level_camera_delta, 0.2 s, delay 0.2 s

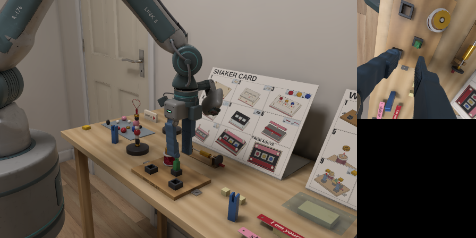R 25 346 755, 1 100 0, 73 -1 69, 34. Base. Camera 1245, 1 32 95, 100 -2 0

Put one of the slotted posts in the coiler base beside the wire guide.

R560493419499487501500 B500500500
